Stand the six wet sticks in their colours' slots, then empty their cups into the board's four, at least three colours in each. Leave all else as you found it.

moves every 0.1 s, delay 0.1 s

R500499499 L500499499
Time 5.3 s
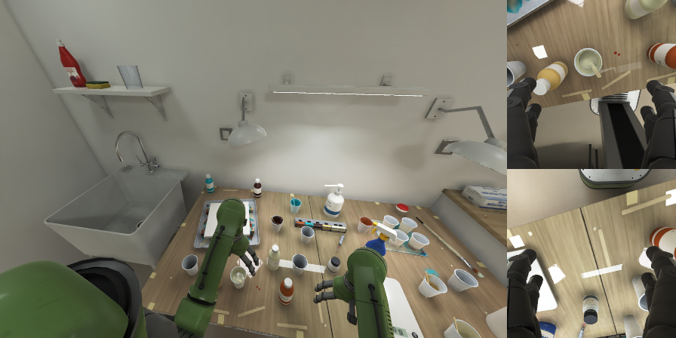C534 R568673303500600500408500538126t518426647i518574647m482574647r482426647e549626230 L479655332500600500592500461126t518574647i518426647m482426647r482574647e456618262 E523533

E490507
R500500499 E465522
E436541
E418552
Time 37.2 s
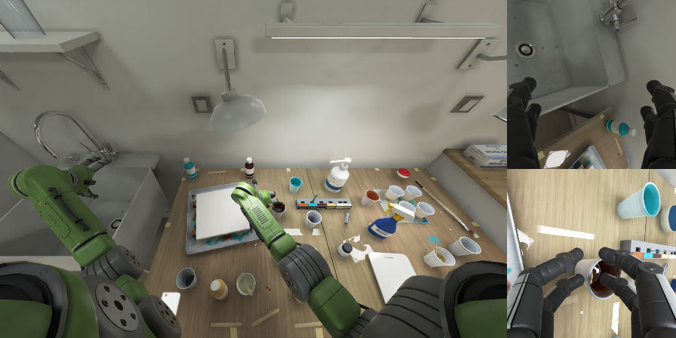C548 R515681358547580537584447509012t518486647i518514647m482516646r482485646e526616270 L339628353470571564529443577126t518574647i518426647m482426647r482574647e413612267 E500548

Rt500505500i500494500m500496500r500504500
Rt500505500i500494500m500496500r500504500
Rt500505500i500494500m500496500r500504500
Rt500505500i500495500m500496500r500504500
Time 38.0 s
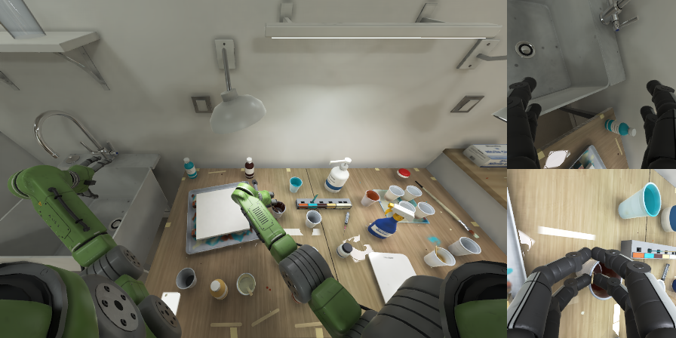C548 R515681358547580538584447509000t518494648i518507648m482509647r482493647e526616270 L339628353470571564529443577126t518574647i518426647m482426647r482574647e413612267 E500548

Rt500505497i500491496m500495497r500505497
Rm500495497
Rt500506498
Rt500506498m500495498
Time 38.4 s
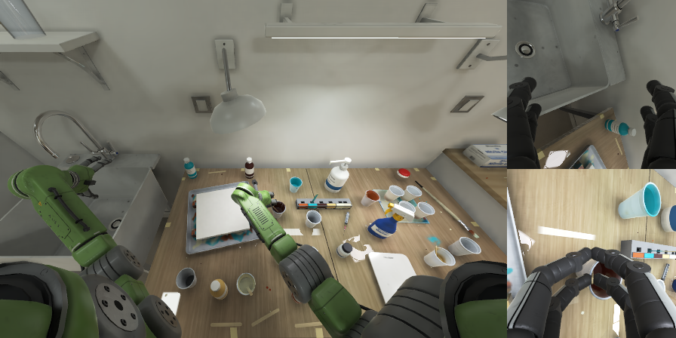C548 R515681358547580538584447509000t518494647i518506647m482508646r482493646e526616270 L339628353470571564529443577126t518574647i518426647m482426647r482574647e413612267 E500548

hold
Rt500505498i500492497
hold
hold
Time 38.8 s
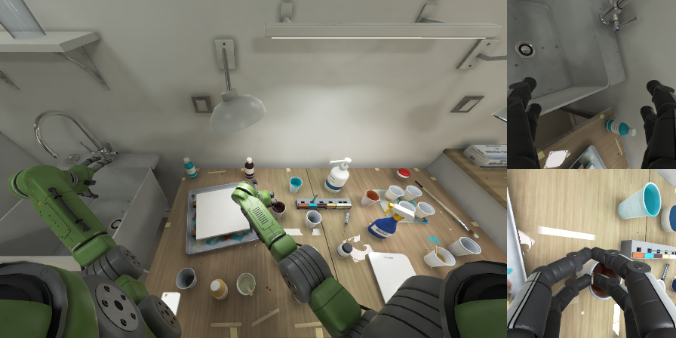C548 R515681358547580538584447509000t518494647i518506648m482508646r482493646e526616270 L339628353470571564529443577126t518574647i518426647m482426647r482574647e413612267 E500548

Rt500504498i500493497
hold
hold
hold
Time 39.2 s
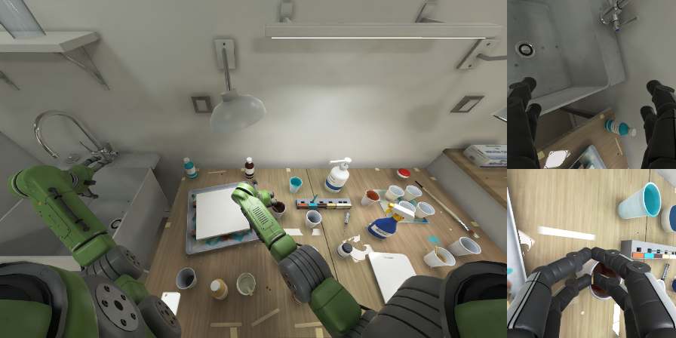C548 R515681358547580538584447509000t518494647i518506648m482508646r482493646e526616270 L339628353470571564529443577126t518574647i518426647m482426647r482574647e413612267 E500548

hold
Rt500504498i500494497
Rt500503498
hold
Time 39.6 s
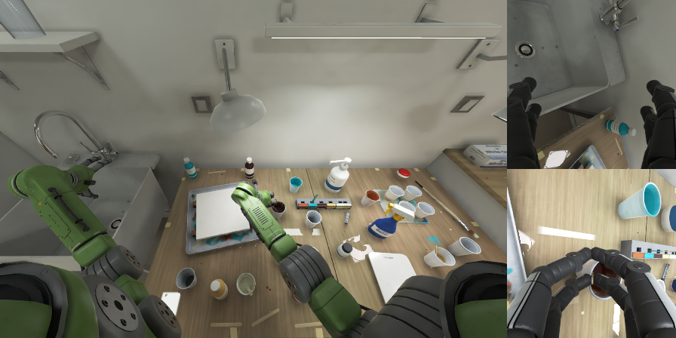C548 R515681358547580538584447509000t518494647i518506647m482508646r482493646e526616270 L339628353470571564529443577126t518574647i518426647m482426647r482574647e413612267 E500548

hold
hold
hold
Rt500503498
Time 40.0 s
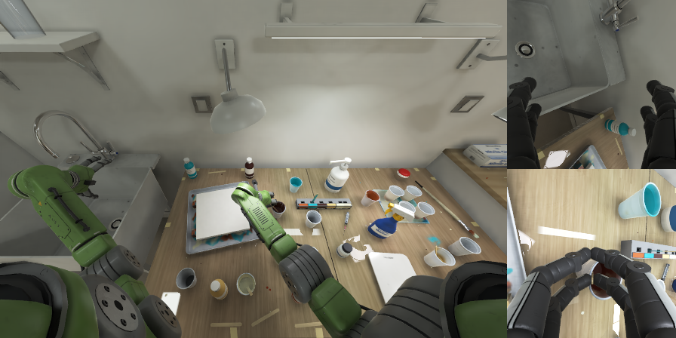C548 R515681358547580538584447509000t518493647i518506647m482508646r482493646e526616270 L339628353470571564529443577126t518574647i518426647m482426647r482574647e413612267 E500548

Ri500495497
hold
hold
hold
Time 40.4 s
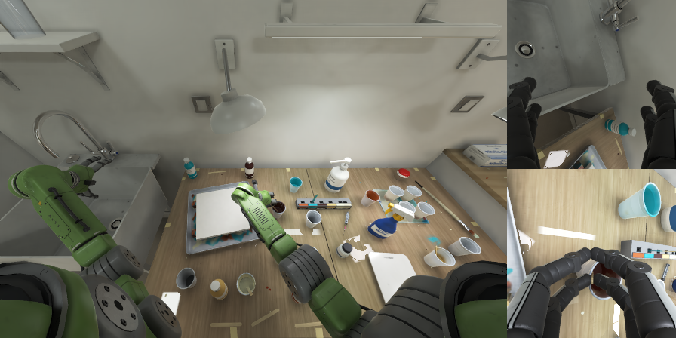C548 R515681358547580538584447509000t518493646i518506646m482508646r482493646e526616270 L339628353470571564529443577126t518574647i518426647m482426647r482574647e413612267 E500548

Ri500496498
R501495499
R501485499499499500500
R501475499t500502498
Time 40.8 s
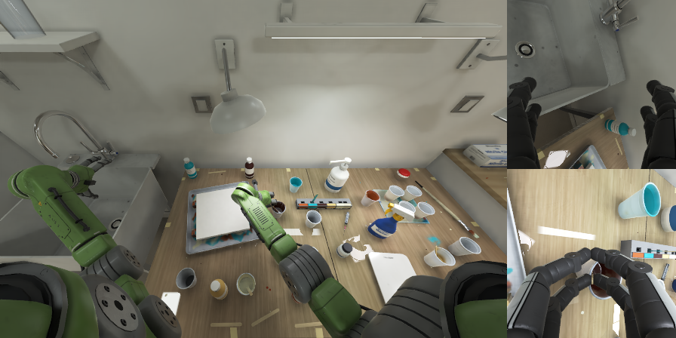C548 R515679358546580538584447509000t518493646i518506646m482508646r482493646e527615269 L339628353470571564529443577126t518574647i518426647m482426647r482574647e413612267 E500548

R501469499
R502463499
R504457499499499500500
R512459499498495501500t500503499
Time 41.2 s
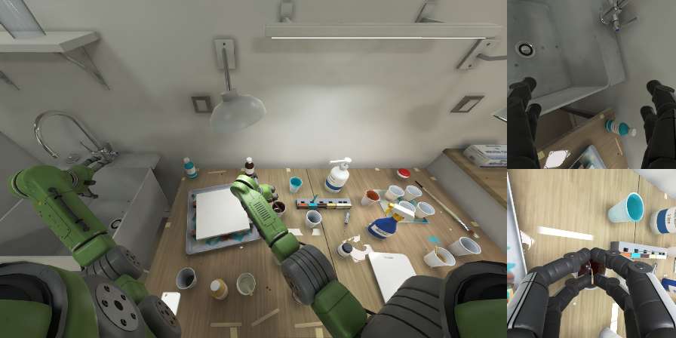C548 R516665358546580538584447510000t518493645i518506646m482508646r482493646e528611268 L339628353470571564529443577126t518574647i518426647m482426647r482574647e413612267 E500548

R525473499497489503500
R535485498496485505500
R538492498496483506500
R535495499496484506500
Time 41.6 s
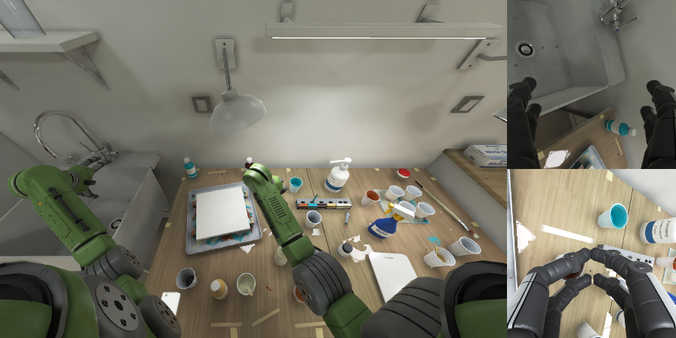C548 R526655358534585541584453528000t518493646i518506646m482508646r482493646e537610260 L339628353470571564529443577126t518574647i518426647m482426647r482574647e413612267 E500548

R529498499497487504500
R526498499497488503500
R527499499496487504500
R528498500497487505500t500502499
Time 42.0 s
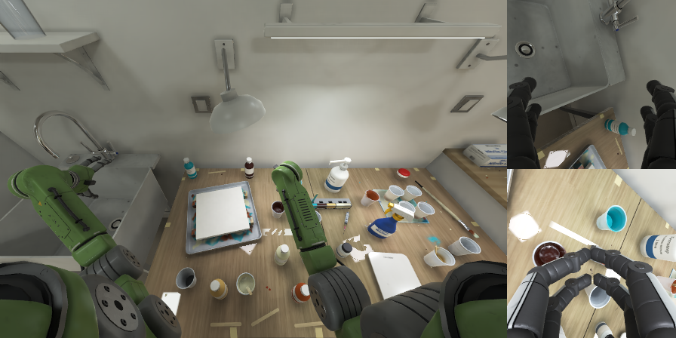C548 R538654358520589542579461547000t518493646i518506646m482508646r482493646e542610257 L339628353470571564529443577126t518574647i518426647m482426647r482574647e413612267 E500548

R529498499497487504500
R530498499497486504500
R531500499496486505500
R531500499496486505500
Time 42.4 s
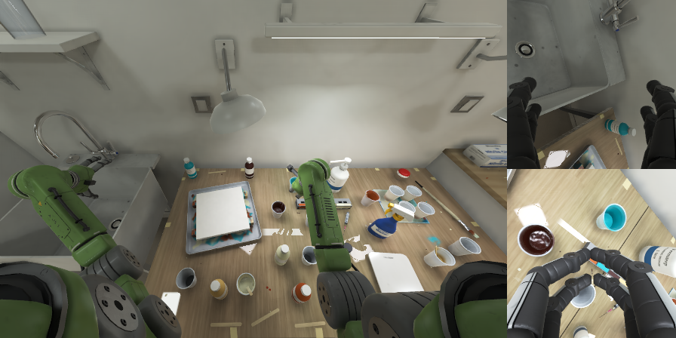C548 R550654358505592540570469564000t518493646i518506646m482508646r482493646e546610258 L339628353470571564529443577126t518574647i518426647m482426647r482574647e413612267 E500548

R532500499496485505500
R531499499496486504500
R528499499497488504500
R528500500497487504500
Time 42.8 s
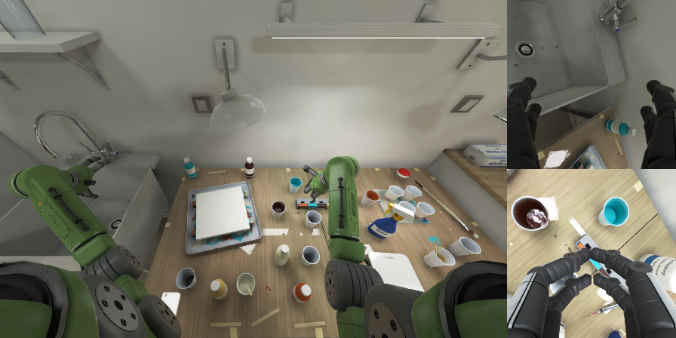C548 R562653358490594533557478579000t518493646i518506646m482508646r482493646e551608263 L339628353470571564529443577126t518574647i518426647m482426647r482574647e413612267 E500548

R532501500496485505500
R534501500496484505500
R531502499496486505500
R528502499496487504500
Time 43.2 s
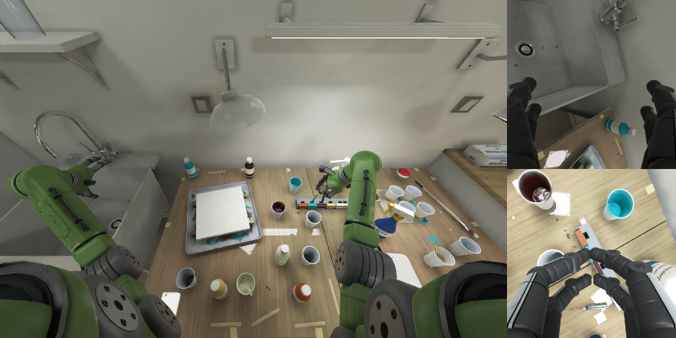C548 R576654358475594523537487592000t518493646i518506646m482508646r482493646e560604273 L339628353470571564529443577126t518574647i518426647m482426647r482574647e413612267 E500548

R529503499497487504500
R530505500497486505500
R529507500496486505500
R528508500496487504500i500497499
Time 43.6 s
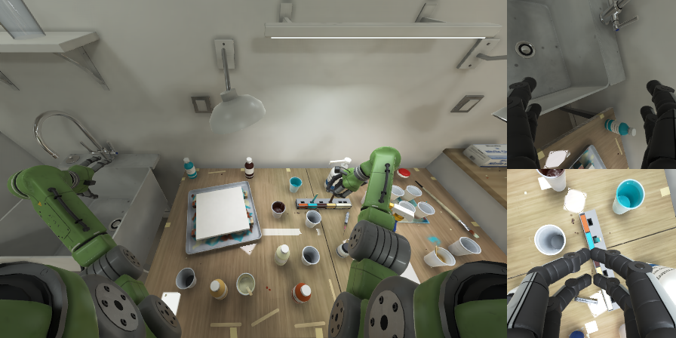C548 R587656358465593513520494598000t518493646i518506646m482508646r482493646e571599284 L339628353470571564529443577126t518574647i518426647m482426647r482574647e413612267 E500548

R526508500497488503500
R524508500498490503500
R520507499498491502500
R514504499499493501500
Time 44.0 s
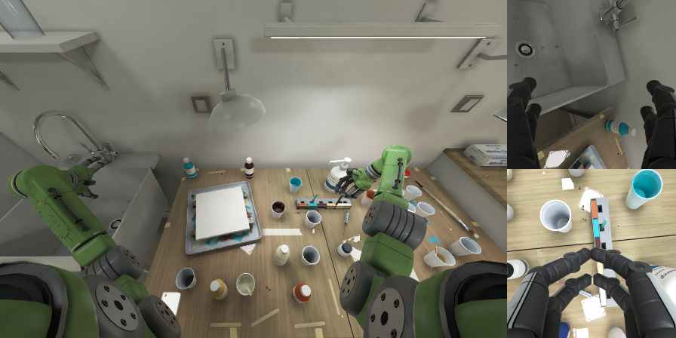C548 R598661357458591501502500600000t518493646i518506646m482508646r482493646e581594293 L339628353470571564529443577126t518574647i518426647m482426647r482574647e412612267 E500548

R506501499
R501500499500500500500
hold
hold
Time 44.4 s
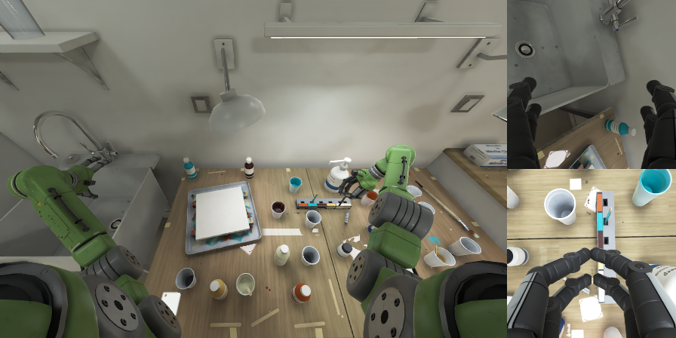C548 R600661357457590499499500600000t518493646i518506646m482508646r482493646e583593295 L339628353470571564529443577126t518574647i518426647m482426647r482574647e412612267 E500548

hold
R490500504i500496498e494504502
R479500509501499500500t500503499e489511503 Le499500501
R472501512501499501500
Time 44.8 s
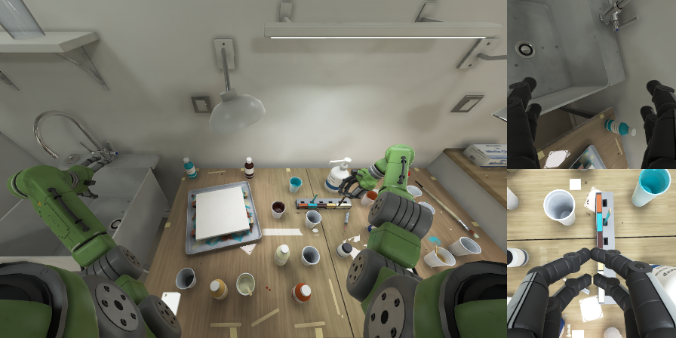C548 R596661360458591499499500600000t518493646i518506646m482508646r482493646e580595295 L338627353470571564529443577126t518574647i518426647m482426647r482574647e412611267 E500548

R470501513
R471502513501500501500
R475505511
R485510506
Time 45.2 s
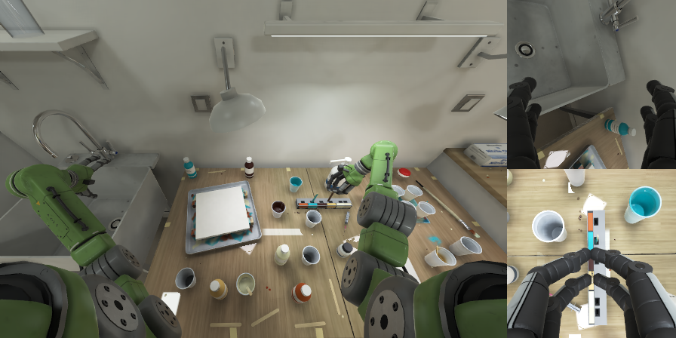C548 R585662365457590500498499600000t518493646i518506646m482508646r482493646e575597297 L339627353470571564529443577126t518574647i518426647m482426647r482574647e413611267 E500548

R495514502
R500516500t500502499
R501516499
R500515499
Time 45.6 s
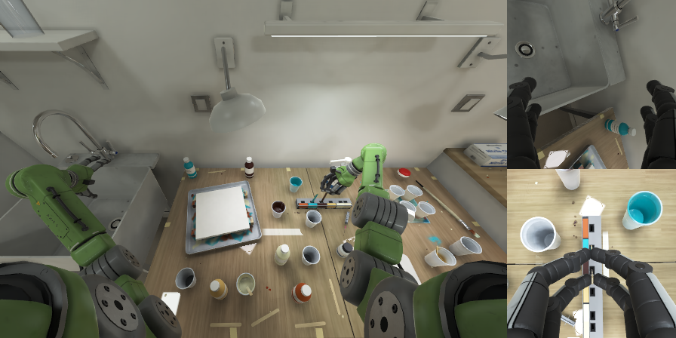C548 R582669366456590500498499600000t518493646i518506646m482508646r482493646e575600298 L339627353470571564529443577126t518574647i518426647m482426647r482574647e412611267 E500548

R500512499
R500507498i500497499
hold
hold
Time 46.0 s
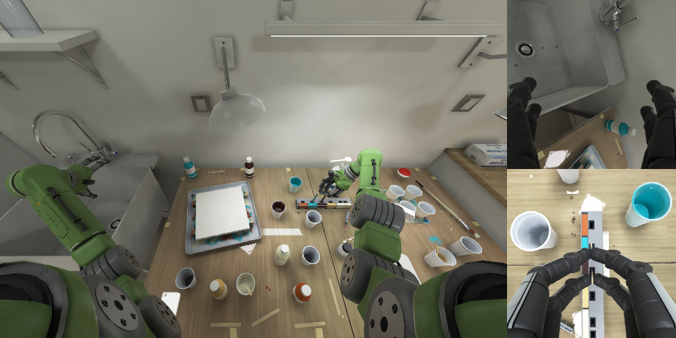C548 R582673366456590500498499600000t518493646i518506646m482508646r482493646e575601298 L339627353470571564529443577126t518574647i518426647m482426647r482574647e413611267 E500548

hold
hold
hold
hold
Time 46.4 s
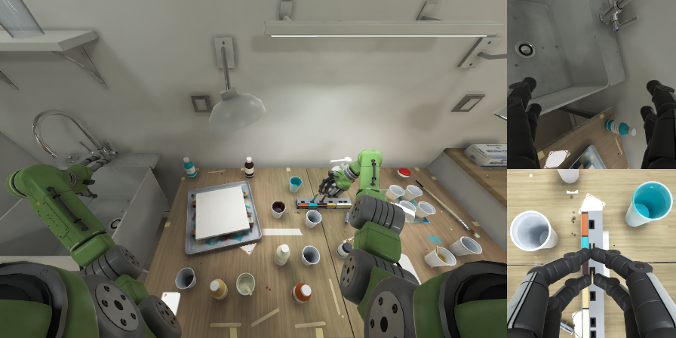C548 R582673366456590500498499600000t518493646i518506646m482508646r482493646e575601298 L339627353470571564529443577126t518574647i518426647m482426647r482574647e413611267 E500548

R499499499
hold
hold
hold
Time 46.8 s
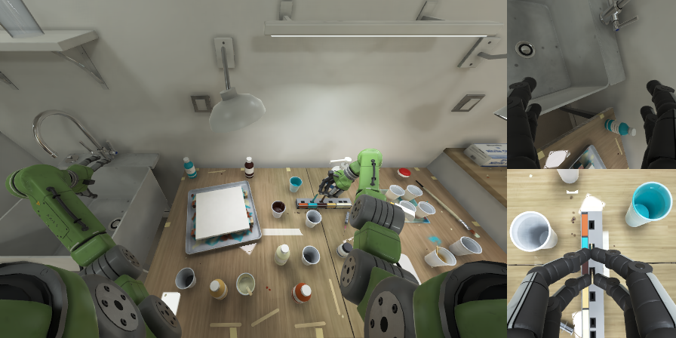C548 R582673366456590500498499600000t518493646i518506646m482508646r482493646e575601298 L339627353470571564529443577126t518574647i518426647m482426647r482574647e413611267 E500548

Rt500501499i500498499m500497499r500503499
Rt500494500i500506500m500502500r500497500
Rt500487501i500514501m500509501r500490501
Rt500485501i500517501m500511500r500488500
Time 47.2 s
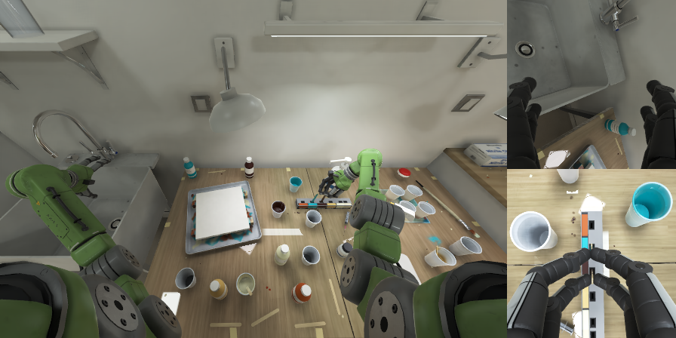C548 R582673366456590500498499600002t518490645i518508646m482509646r482492646e575601298 L339627353470571564529443577126t518574647i518426647m482426647r482574647e413611267 E500548

Rt500490501i500512501
Rt500497500m500505500
Ri500501500
Ri500499500
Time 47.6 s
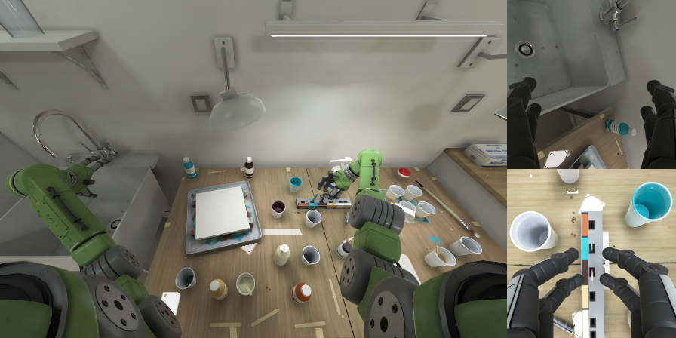C548 R582673366456590500498499600027t518478646i518522647m482519647r482481646e575601298 L339627353470571564529443577126t518574647i518426647m482426647r482574647e413611267 E500548

Rt500501500
Rt500501500
Rt500502500
R503493498i500499499
